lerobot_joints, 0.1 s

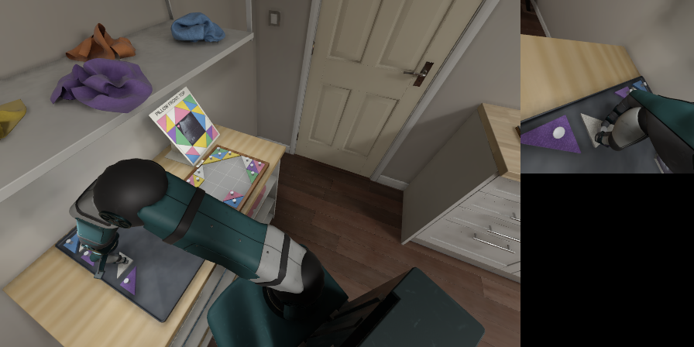R joints -43 44 99 14 -10, 466 394 32, -10 -23 -97, 61 76 -24, 3, tips 15 34 125, 16 60 126, 6 44 72. Torso joints 641. Base. Camera 4 129 769, 54 -37 -76, -56 -83 0
{"j1.pos": -43.2, "j2.pos": 44.0, "j3.pos": 99.1, "j4.pos": 13.6, "j5.pos": -9.8, "grip.pos": 3, "thumb_x.pos": 15.2, "thumb_y.pos": 34.5, "thumb_z.pos": 124.7, "index_x.pos": 15.5, "index_y.pos": 60.0, "index_z.pos": 125.6, "middle_x.pos": 6.3, "middle_y.pos": 44.1, "middle_z.pos": 71.7, "t1.pos": 641.0, "forward.pos": 0.0, "left.pos": 0.0, "turn_left.pos": 0.0}

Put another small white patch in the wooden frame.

{"j1.pos": -43.1, "j2.pos": 42.5, "j3.pos": 99.5, "j4.pos": 14.6, "j5.pos": -9.9, "grip.pos": 0, "thumb_x.pos": 15.3, "thumb_y.pos": 38.7, "thumb_z.pos": 123.9, "index_x.pos": 15.6, "index_y.pos": 56.1, "index_z.pos": 124.6, "middle_x.pos": 6.2, "middle_y.pos": 43.9, "middle_z.pos": 71.5, "t1.pos": 641.1, "forward.pos": 0.0, "left.pos": 0.0, "turn_left.pos": 0.0}
